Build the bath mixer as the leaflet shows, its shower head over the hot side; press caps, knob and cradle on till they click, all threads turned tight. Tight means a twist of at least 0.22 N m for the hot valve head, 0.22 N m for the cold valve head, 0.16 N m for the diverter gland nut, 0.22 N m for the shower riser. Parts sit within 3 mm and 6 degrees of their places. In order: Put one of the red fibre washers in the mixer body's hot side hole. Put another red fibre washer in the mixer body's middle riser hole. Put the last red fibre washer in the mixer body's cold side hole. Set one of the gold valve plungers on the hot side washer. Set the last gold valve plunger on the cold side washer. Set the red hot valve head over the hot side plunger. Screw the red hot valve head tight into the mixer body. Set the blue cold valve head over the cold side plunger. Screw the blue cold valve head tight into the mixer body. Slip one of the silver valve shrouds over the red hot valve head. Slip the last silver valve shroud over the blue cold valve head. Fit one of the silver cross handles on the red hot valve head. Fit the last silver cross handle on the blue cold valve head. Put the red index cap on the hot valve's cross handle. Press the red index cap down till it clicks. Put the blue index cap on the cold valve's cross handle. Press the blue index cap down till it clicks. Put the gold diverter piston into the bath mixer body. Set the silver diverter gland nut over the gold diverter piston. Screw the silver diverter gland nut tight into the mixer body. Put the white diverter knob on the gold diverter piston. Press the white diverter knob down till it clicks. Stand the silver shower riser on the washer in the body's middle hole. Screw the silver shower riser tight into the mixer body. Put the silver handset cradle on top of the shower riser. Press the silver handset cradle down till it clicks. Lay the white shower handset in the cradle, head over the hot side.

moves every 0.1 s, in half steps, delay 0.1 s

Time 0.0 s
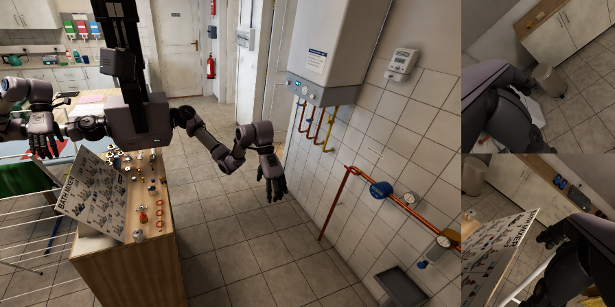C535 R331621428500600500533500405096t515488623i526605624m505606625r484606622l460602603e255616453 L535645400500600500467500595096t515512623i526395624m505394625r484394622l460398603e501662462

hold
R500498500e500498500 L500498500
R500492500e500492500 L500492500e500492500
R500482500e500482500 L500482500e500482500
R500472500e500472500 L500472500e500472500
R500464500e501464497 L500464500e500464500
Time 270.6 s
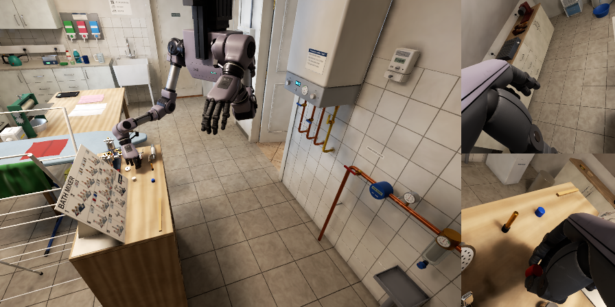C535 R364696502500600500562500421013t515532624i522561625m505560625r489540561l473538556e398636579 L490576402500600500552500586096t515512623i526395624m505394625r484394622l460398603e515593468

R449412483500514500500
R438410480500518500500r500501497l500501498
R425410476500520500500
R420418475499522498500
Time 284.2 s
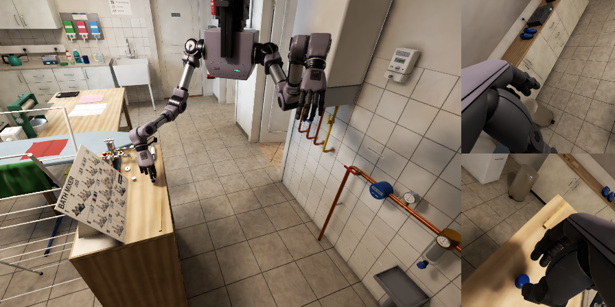C535 R396696477500600500549500413033t515523624i523571625m505570626r489540566l473538559e420629565 L563576428500600500527500596096t515512623i526395624m505394625r484394622l460398603e570593498

R498538500
R500534500
R500526500
R500516500
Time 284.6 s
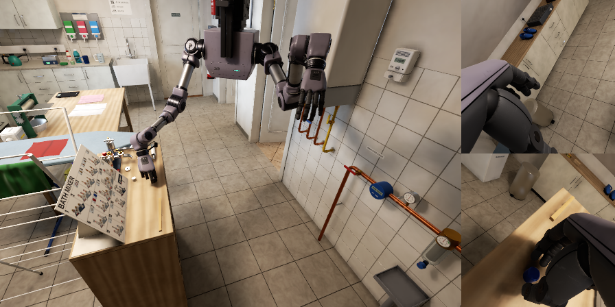C535 R395703477500600500549500413033t515523624i523571625m505570626r489540566l473538559e419627562 L563576428500600500527500596096t515512623i526395624m505394625r484394622l460398603e570593498

hold
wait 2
Rt500502500i500498500m500498500
Rt500505500i499495500m500494500
Rt500505500
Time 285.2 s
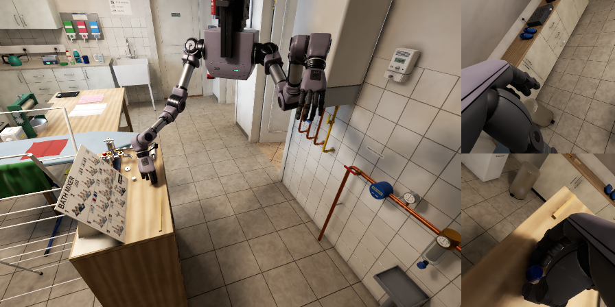C535 R395704477500600500549500413031t515524624i523570625m505569626r489540566l473538559e419627562 L563576428500600500527500596096t515512623i526395624m505394625r484394622l460398603e570593498

Rt500505500i499494500m500494500
Rt500505500i499494500m500494500
Rt500504500i499494500m500494500
Rt500504500i499494500m500494500
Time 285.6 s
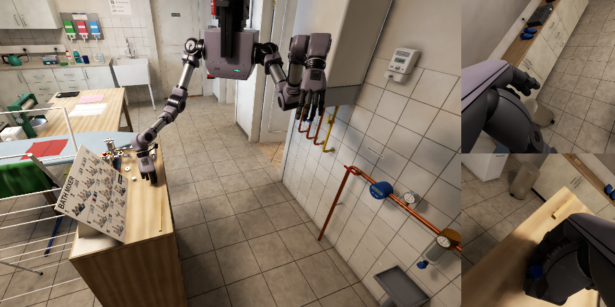C535 R395704477500600500549500413019t515529624i522564626m505563626r489540566l473538559e419627562 L563576428500600500527500596096t515512623i526395624m505394625r484394622l460398603e570593498

Rt499500500i499494500m500499500
Rm500500499
Rt500507498i500498499m500496498
Rt502512497i500497498m500494498r500500497l500500497
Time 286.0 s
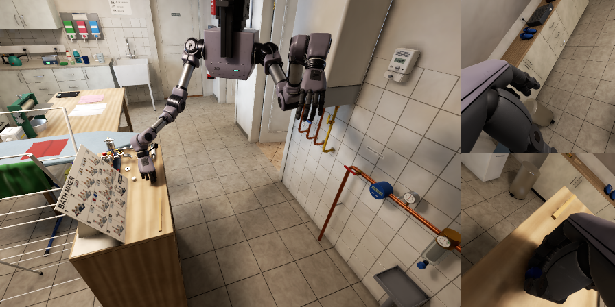C535 R395704477500600500549500413015t514529625i521558626m505560626r489540566l473538559e419627562 L563576428500600500527500596096t515512623i526395624m505394625r484394622l460398603e570593498

Rt502509498i500499499m500496499
R500496500t501509498i500497499m500496499r500500497
R500478500t501509498i500496499m500495498r500500497l500500498
R494458504500502500500t500510497i500495498m500494497l500500498
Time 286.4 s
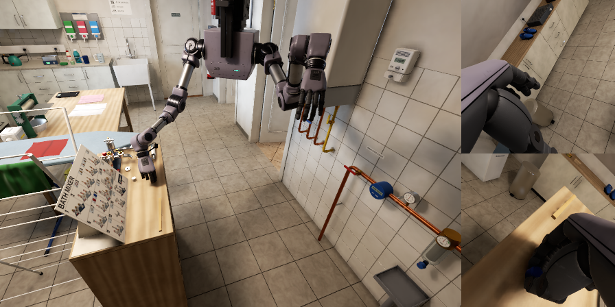C535 R395704477500600500549500413013t516531624i521559626m505560626r489540563l473538557e419627562 L563576428500600500527500596096t515512623i526395624m505394625r484394622l460398603e570593498

R472446518500506500500r500500497l500500498
R448446537500510500500r500501497l500500498
R427452553500514500500t501512497l500501498
R415458563500516500500t501513496i500495498m500493497r500501497l500501498
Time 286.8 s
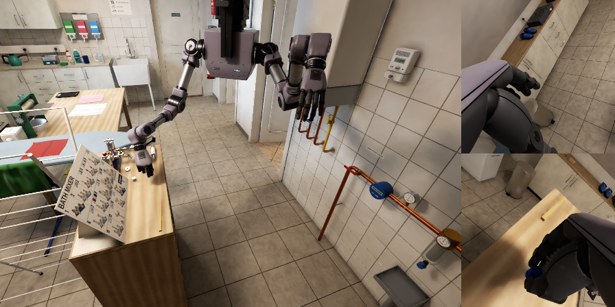C535 R388692482500600500544500410012t515531624i521558625m505559625r488541559l473538554e414631573 L563576428500600500527500596096t515512623i526395624m505394625r484394622l460398603e570593498

R409462565500516500500r500501498l500501498
R407462565500516500500r500501498l500501498
R407462567500518498500t501509498i500496499m500494498r500501499
R411462565500518498500r500501499l500501499
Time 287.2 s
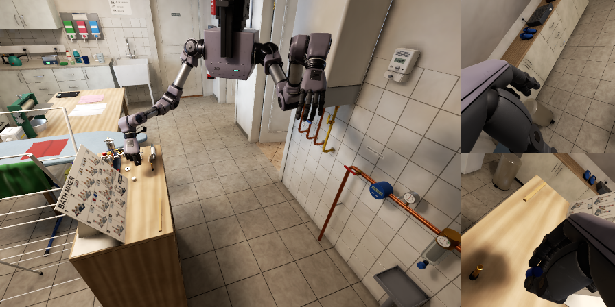C535 R369684496499600500533500405012t515532624i521558625m505559625r488542556l472539551e400629588 L563576428500600500527500596096t515512623i526395624m505394625r484394622l460398603e570593498

R411462565500516500500
R411462565500516500500
R407462567500518500500
R407462565500518500500
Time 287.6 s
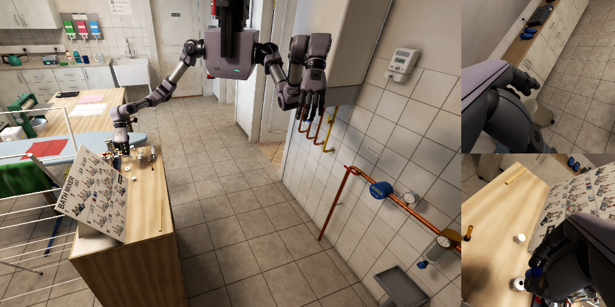C535 R350676510500600500521500402013t516531625i521558625m505559626r488543556l472540551e386620602 L563576428500600500527500596096t515512623i526395624m505394625r484394622l460398603e570593498

R409462565500518500500
R409460567500518500500
R409460567500518500500
R411462563500516500500
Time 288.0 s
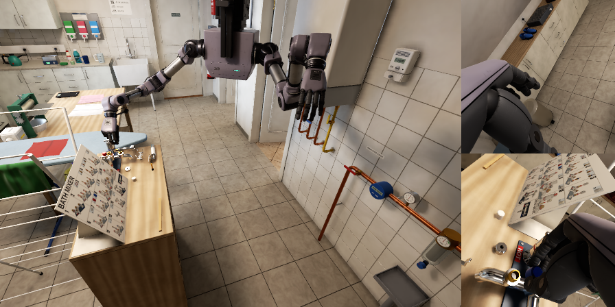C535 R331668524500600500508500400013t516531625i521558625m505559626r488543556l472540551e375607613 L563576428500600500527500596096t515512623i526395624m505394625r484394622l460398603e570593498

R427470551500514500500
R448478537500510500500
R476490518
hold
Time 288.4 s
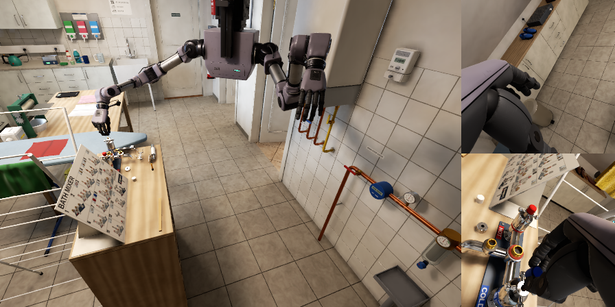C535 R317662534500600499499499400013t516531625i521558625m505559626r488543556l472540551e370599616 L563576428500600500527500596096t515512623i526395624m505394625r484394622l460398603e570593498

R500500500
hold
hold
hold
R500506500498500508500t499509497i500497499m500494497
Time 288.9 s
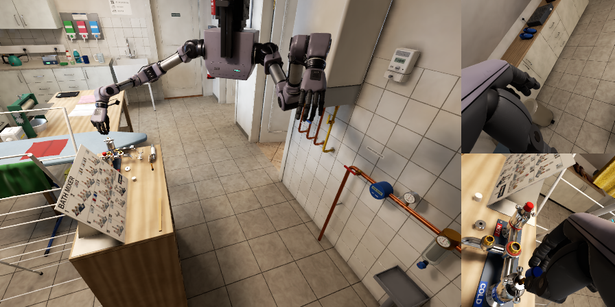C535 R317662534500600500499500400013t516531625i521558625m505559626r488543556l472540551e370599616 L563576428500600500527500596096t515512623i526395624m505394625r484394622l460398603e570593498

R500514502496500512500
R502520502496500510500
R500524500
R500524500
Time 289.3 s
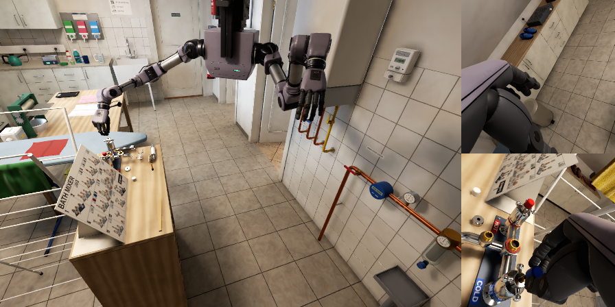C535 R317664534494600498499498400013t515531624i521558625m505559626r488543556l472540551e371599618 L563576428500600500527500596096t515512623i526395624m505394625r484394622l460398603e570593498

R500522500
R500520500t501510498m500493497
R502520498
hold
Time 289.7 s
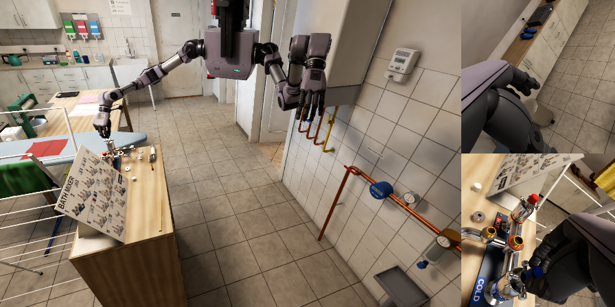C535 R317669534494600497499497400013t515531624i521558625m505559625r488543556l472540551e372603616 L563576428500600500527500596096t515512623i526395624m505394625r484394622l460398603e570593498

R500504500t501511497i500496499
hold
Rm500492497
Rt501512497
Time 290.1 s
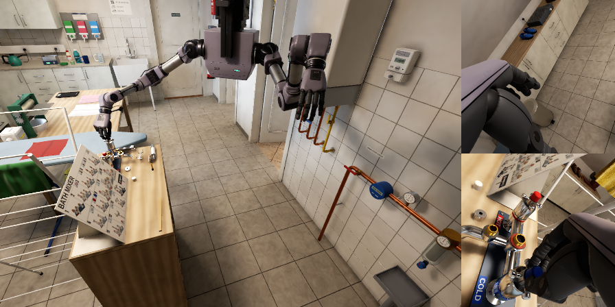C535 R317671534494600497499497400012t515531624i521558625m505559625r488543556l472540551e373604616 L563576428500600500527500596096t515512623i526395624m505394625r484394622l460398603e570593498

hold
R500500502
R498500502
hold
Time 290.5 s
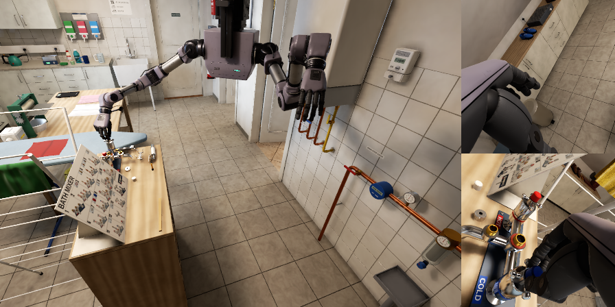C535 R317671534494600497499497400012t515532625i521559625m505559626r488543556l472540551e373604616 L563576428500600500527500596096t515512623i526395624m505394625r484394622l460398603e570593498

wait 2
Rt500505498i500498499m500496498
Rt500499500i500499500m500499500
Ri500501500m500501500
hold
Rt500499500i500501500m500501500
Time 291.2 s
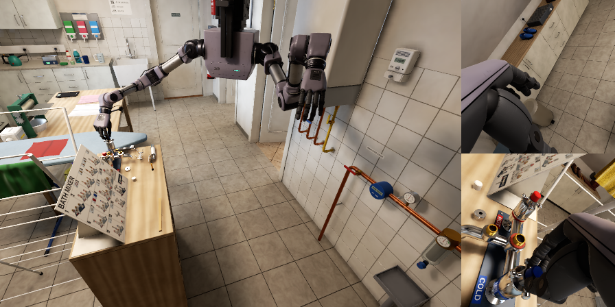C535 R317671534494600497499497400015t515530625i522560626m505561626r488543556l472540551e373604616 L563576428500600500527500596096t515512623i526395624m505394625r484394622l460398603e570593498

Ri500501500m500501500
Rt500495500i501505500m500505500
Rt500493500i501511500m500510499r500498505l500499504
Rm500508499r500499505
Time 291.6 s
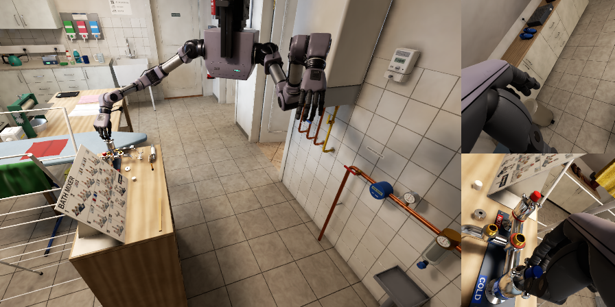C535 R317671534494600497499497400021t515528625i522563626m505564626r488543556l472540551e373604616 L563576428500600500527500596096t515512623i526395624m505394625r484394622l460398603e570593498

Rt500497500i501505500r500500506l500499504
Rr500499505l500499504
Rr500499505l500499504
R500496500m500499500r500498504l500499504
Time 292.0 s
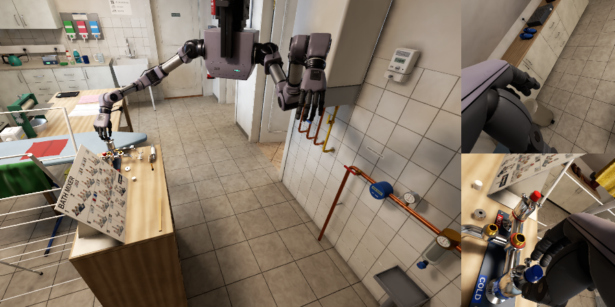C535 R317671534494600497499497400032t515523625i523570626m505570625r489541563l473538556e373604616 L563576428500600500527500596096t515512623i526395624m505394625r484394622l460398603e570593498

R500488500
R500480500
R500476500
R498476506
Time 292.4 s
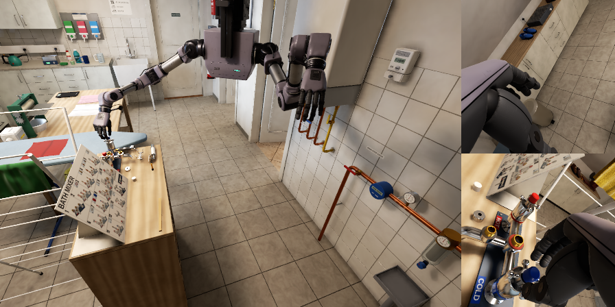C535 R317668534494600497499497400032t515523625i523570626m505570625r489540566l473538559e372602617 L563576428500600500527500596096t515512623i526395624m505394625r484394622l460398603e570593498

R494482514
R490492524
R488498528
R490504524
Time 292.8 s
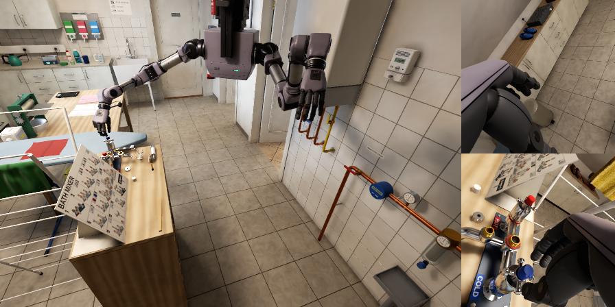C535 R315665538494600497499497400032t515523625i523570626m505570625r489540566l473538560e369596621 L563576428500600500527500596096t515512623i526395624m505394625r484394622l460398603e570593498

R494510512
R500516504
R504516500
R506516502
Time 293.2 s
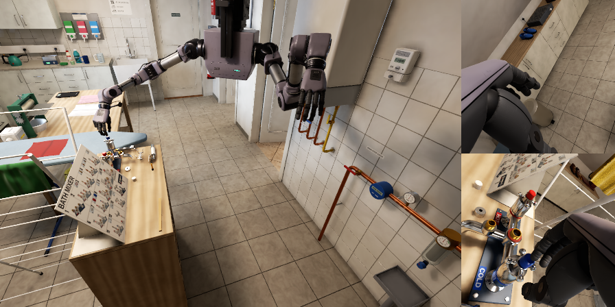C535 R314667540494600497499497400032t515523625i523570626m505570625r489540566l473538560e370596621 L563576428500600500527500596096t515512623i526395624m505394625r484394622l460398603e570593498

R508522504
R510526506
R512530508
R512530510
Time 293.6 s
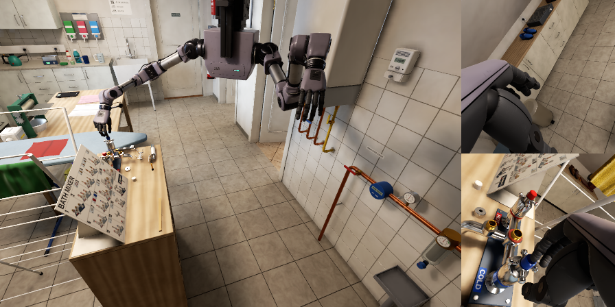C535 R315668539493600495499495400031t515523625i522568624m505570625r489540566l473538560e370597622 L563576428500600500527500596096t515512623i526395624m505394625r484394622l460398603e570593498

Ri500503501
R508522510i500504502
R504512508
R500502506i500504502
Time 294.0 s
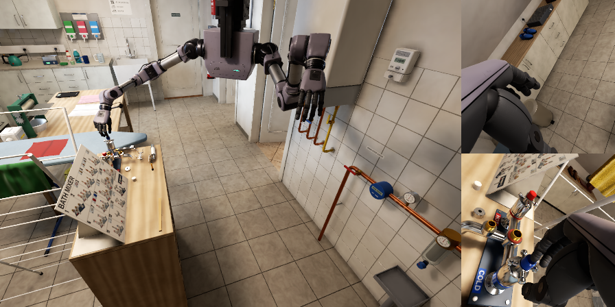C535 R315668539493600495499495400031t515523625i522568624m505569625r489540566l473538560e370597622 L563577428500600500527500596096t515512623i526395624m505394625r484394622l460398603e570593498

R498494504
R500488496504500500500i500503501
R504486486i500501500
R510490478i500499499
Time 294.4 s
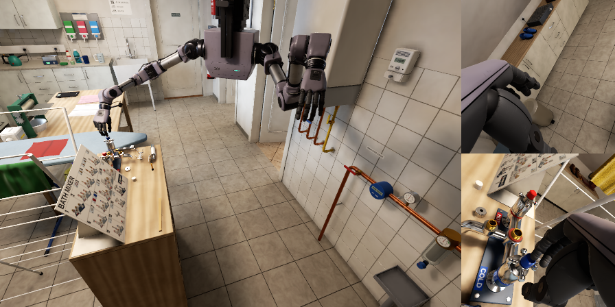C535 R314666539494600497499497400033t515523625i523572626m505569625r489540566l473538560e370596621 L563576428500600500527500596096t515512623i526395624m505394625r484394622l460398603e570593498

R514500472i500498499
R512510474
R506520486i500499500
R500526498
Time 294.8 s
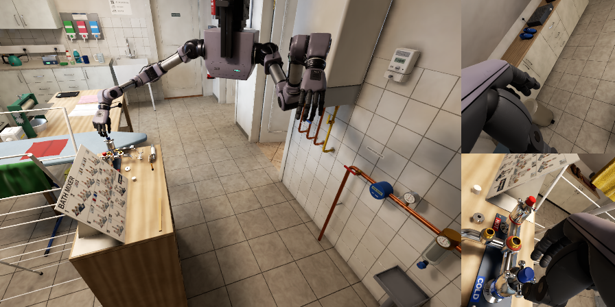C535 R317666534494600498499498400032t515523625i523571625m505570625r489540566l473538560e372601617 L563576428500600500527500596096t515512623i526395624m505394625r484394622l460398603e570593498

R500524500
R500516500
R500508500
hold
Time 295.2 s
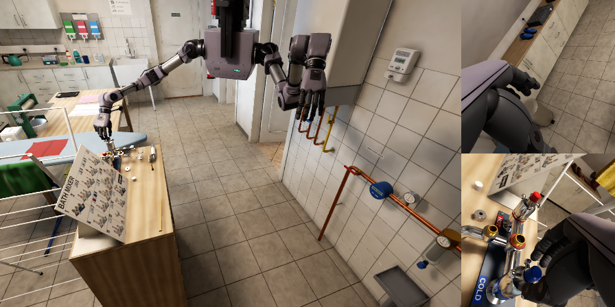C535 R317670534494600498499498400032t515523625i523570625m505570625r489540566l473538560e373604616 L563576428500600500527500596096t515512623i526395624m505394625r484394622l460398603e570593498

R500500500
hold
Rt500504500i500496500m500497500
Rt500506500i500495500m500495500
Ri500495500m500495500
Rt500505500i499495500m500495500
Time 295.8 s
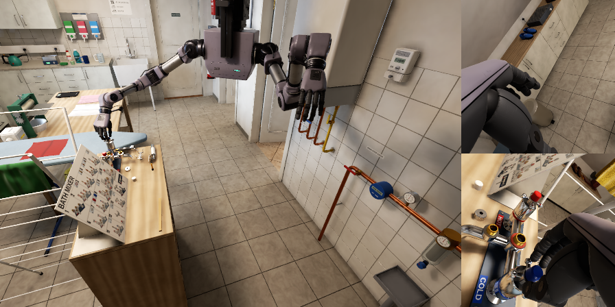C535 R317671534494600498499498400024t515527625i522566625m505566625r489540566l473538560e373604616 L563576428500600500527500596096t515512623i526395624m505394625r484394622l460398603e570593498

Rt500505500i500495500m500495500
Rt500505500i499495500m500495500
Rt500505500i499494500m500495500
Rt500500499i499494500m500500499
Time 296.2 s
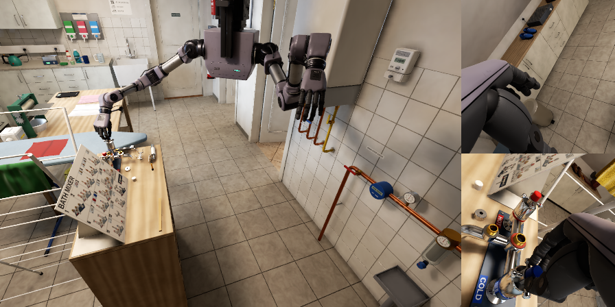C535 R317671534494600498499498400015t515531625i522561626m505562626r489540566l473538560e373604616 L563576428500600500527500596096t515512623i526395624m505394625r484394622l460398603e570593498

Rt500504499i500498499m500498499
Rt500510497i500497498m500496498r500500498l500500499
Rt501512497i500497498m500494498r500500497l500500497
hold
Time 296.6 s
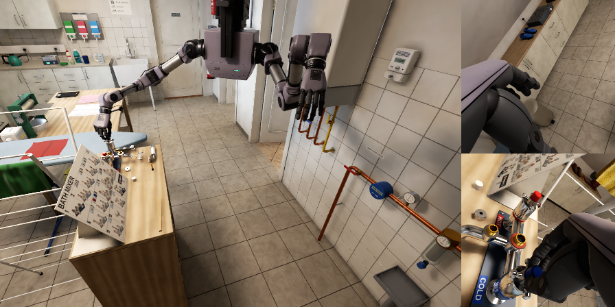C535 R317671534494600498499498400013t515532625i522560625m505561626r489540565l473538559e373604616 L563576428500600500527500596096t515512623i526395624m505394625r484394622l460398603e570593498

R498498500i500495499r500500497
R498492500r500500497l500500498
R498490498t500509497l500500498
Rt500510497r500500497l500500498
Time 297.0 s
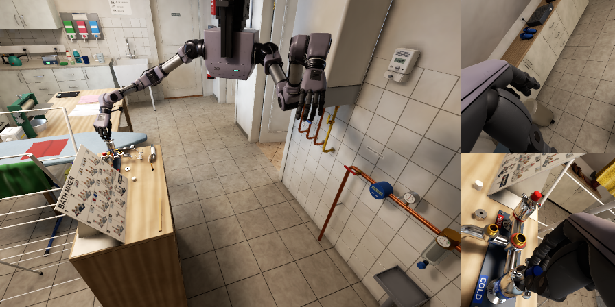C535 R317670534494600498499498400013t516533624i522560626m505562626r489540561l473538556e373603616 L563576428500600500527500596096t515512623i526395624m505394625r484394622l460398603e570593498

Rt500511497i500494498m500493497l500500498
Rt500513496r500501497l500501498
Ri499493498m500492497l500501498
R498494500t500507498i500497499m500496498r500500499l500500499
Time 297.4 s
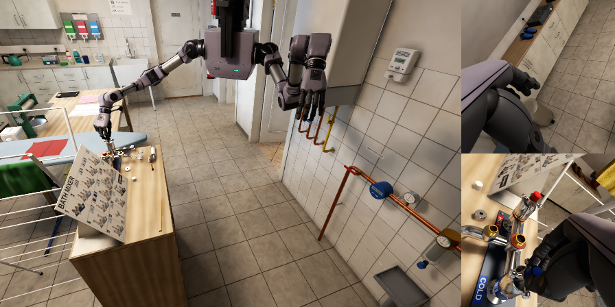C535 R317670534494600498499498400012t515533624i522559626m505561626r488541558l473538553e373603616 L563576428500600500527500596096t515512623i526395624m505394625r484394622l460398603e570593498

Rt501500500i500501500m500501500r500499501l500499501
R500496500t500499500r500499502
Rt500499500i500501500m500501500
R500500502i500501500m500501500
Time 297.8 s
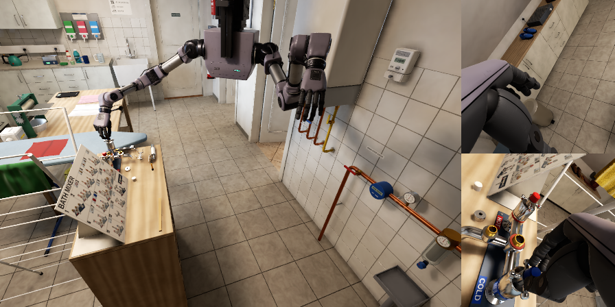C535 R317670534494600498499497400016t516531625i522561626m505563626r489540559l473538554e373603616 L563576428500600500527500596096t515512623i526395624m505394625r484394622l460398603e570593498

Rt500499500i500502500m500502500
R504490500t500495500i500505500m500505500l500500501
R514472494500496500500t499493500i501507500m500506500r500500503l500500503
R536474484502490500500t499495500r500500505l500500504
R568500469502480498500m500502499r500500505l500500504
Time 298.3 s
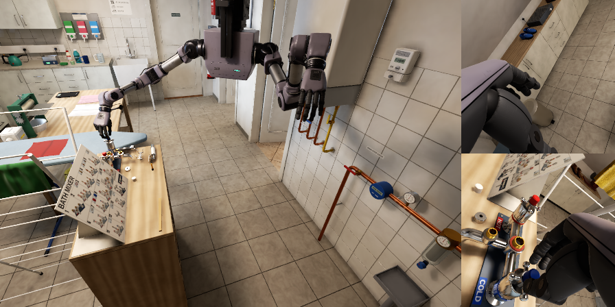C535 R319666533493600498501498400027t515526625i522567626m505568626r489540561l473538556e372600618 L563576428500600500527500596096t515512623i526395624m505394625r484394622l460398603e570593498

R595526459502474496500m500500499r500500504
R603534455502472496500
R599532457502472498500l500500501
R599530457500472498500
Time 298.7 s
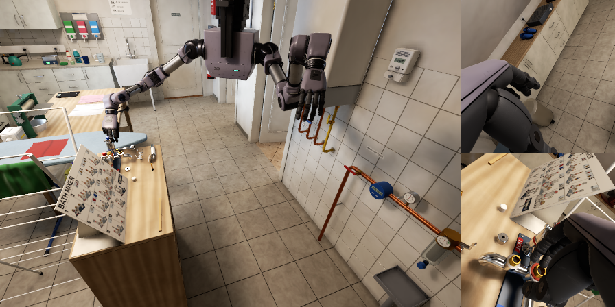C535 R338671525496600498519499402029t515525625i522569626m505569625r489540566l473538559e378611615 L563576428500600500527500596096t515512623i526395624m505394625r484394622l460398603e570593498

R601532455500470496500
R599532455502472496500
R599532455502472498500
R601532455502472498500
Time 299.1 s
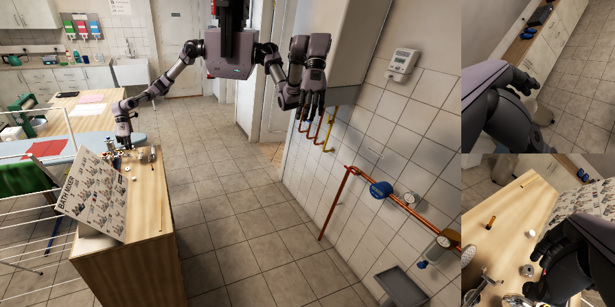C535 R359677516498600499539500408029t515525625i522569626m505569625r489540566l473538560e389623607 L563576428500600500527500596096t515512623i526395624m505394625r484394622l460398603e570593498

R597530457502472498500
R597530457502472498500
R586528461502476498500
R568522469502482498500
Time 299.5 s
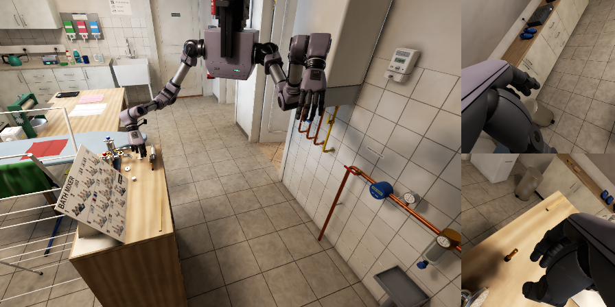C535 R380684506499600499557500418029t515525625i522569626m505569625r489540566l473538560e403632595 L563576428500600500527500596096t515512623i526395624m505394625r484394622l460398603e570593498

R542512481502488498500
R518504494
hold
hold
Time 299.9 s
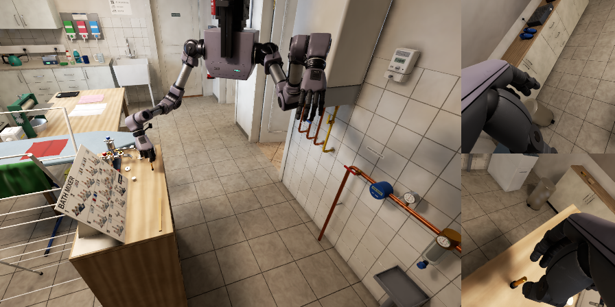C535 R387686503500600501563501422029t515525625i522569626m505569625r489540566l473538560e407633591 L563576428500600500527500596096t515512623i526395624m505394625r484394622l460398603e570593498

hold
R498518500t500505499i500495499m500497500
R498536498t500504499i500497499m500499500
R500542498t501508498i500495499m500498499r500501499l500500499
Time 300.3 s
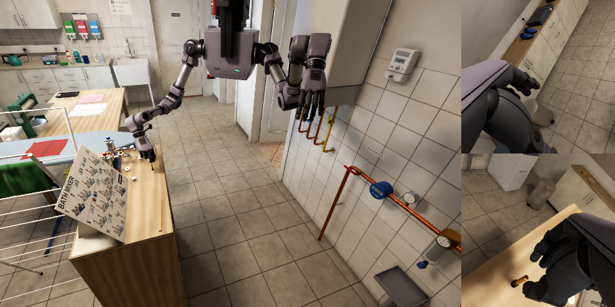C535 R387690503500600501562500422024t515528624i522566625m505567625r489540566l473538560e408634590 L563576428500600500527500596096t515512623i526395624m505394625r484394622l460398603e570593498

R500538498498500500500t500502500i500499500m500498500r500501500l500501500
R500534500m500499500l500500499
R500526500t500504499i500498499m500497499r500500499l500500499
R500514500t500499500i500500501m500499500r500499501l500499500
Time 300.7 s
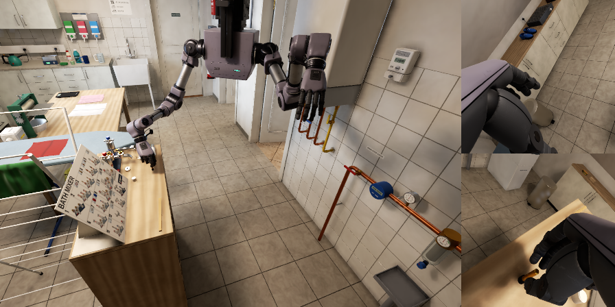C535 R387696503500600500563500422020t515530624i522565625m505566625r489541566l473538559e409634589 L563576428500600500527500596096t515512623i526395624m505394625r484394622l460398603e570593498

Rt500502500i500499500r500499500
Rt500497501i500501501m500501501r500500501l500500501
R500500500m500500501
Rt500499500i500498500
Rt500504500i499494500m500496500
Rm500495500
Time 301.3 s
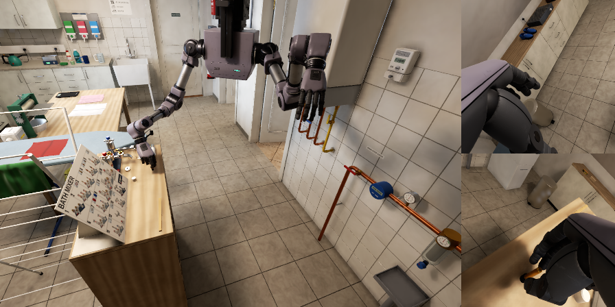C535 R387697503500600500562500422019t515530624i522563626m505565626r489540566l473538559e410634588 L563576428500600500527500596096t515512623i526395624m505394625r484394622l460398603e570593498

Ri499494500m500495500
Rt500503500i499494500m500495500
Rt500503501i499494500m500495500
Rt500503501i499494500m500495500
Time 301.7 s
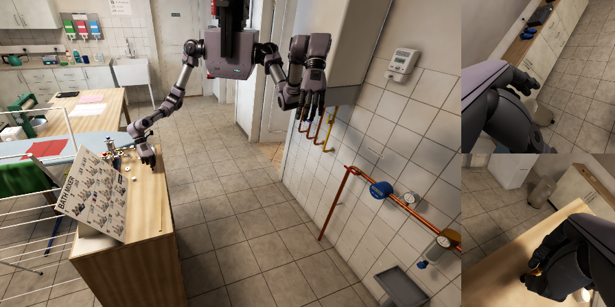C535 R387697503500600500562500422009t515534624i521557626m505559626r489540566l473538559e410634588 L563576428500600500527500596096t515512623i526395624m505394625r484394622l460398603e570593498

Rt500504500m500495500
R500498500t500506499m500494499
R500482500t500503499i500497499m500499499
R496462500t500507498i500495498m500498498r500500499l500500499
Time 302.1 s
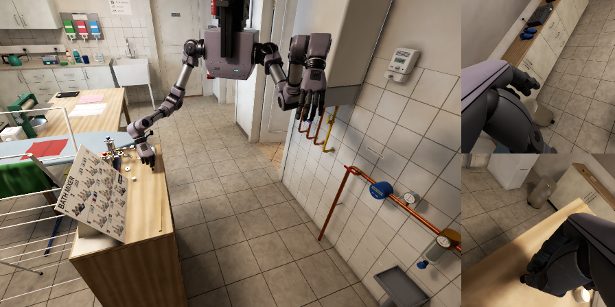C535 R387697503500600500563500422001t515537625i521552626m505554626r489540566l473538559e410634588 L563576428500600500527500596096t515512623i526395624m505394625r484394622l460398603e570593498

R478450506500502500500t501510497i499494498m500496498r500500497l500500497
R456448513500504500500m500495498
R432454521500506500500t500506498i500498499m500496498r500500497
R414460525500508500500m500495497r500500497l500500498
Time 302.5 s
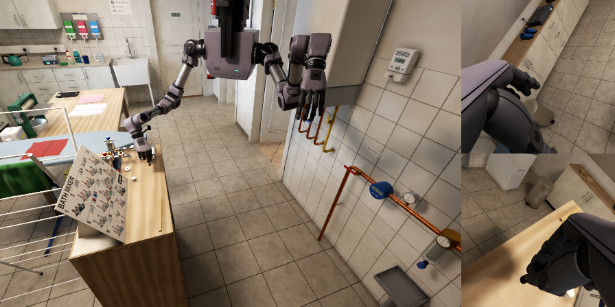C535 R381687505500600500561500421000t515540624i520548625m505555626r489540563l473538557e402631593 L563576428500600500527500596096t515512623i526395624m505394625r484394622l460398603e570593498

R406464529500510500500i500501500l500500498
R406464529500510500500t501507498r500500497l500500498
R406464529500510500500t501506498i500501500m500496498r500501498l500501498
R404464529500510500500
